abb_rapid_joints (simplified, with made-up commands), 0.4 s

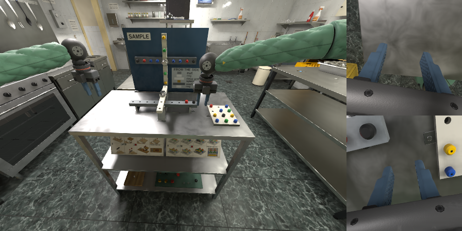R joints 124 40 -121 113 -69 73 -115, 705 -154 94, 1 0 -100, -3 -100 0, 32. L joints 107 67 -94 106 99 -99 -149, 724 441 142, 0 0 -100, -14 -99 0, 50. Torso joints 537. Camera 149 3 430, 80 1 -61, 1 -100 0
T_ROB_R: MoveAbsJ [124.2,40.3,-121.4,112.9,-69.5,73.2,-115.5], v10, fine, tool0;
T_ROB_R: g_MoveTo 32.3;
T_ROB_L: MoveAbsJ [106.7,66.5,-94.3,105.6,98.9,-98.5,-148.8], v10, fine, tool0;
T_ROB_L: g_MoveTo 50.1;
Set_torso [537.1];

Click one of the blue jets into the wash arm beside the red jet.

T_ROB_R: MoveAbsJ [125.9,49.1,-124.7,120.8,-73.6,73.3,-115.7], v300, fine, tool0;
T_ROB_L: MoveAbsJ [106.5,66.6,-94.4,105.5,98.9,-98.4,-148.9], v10, fine, tool0;
Set_torso [538.5];
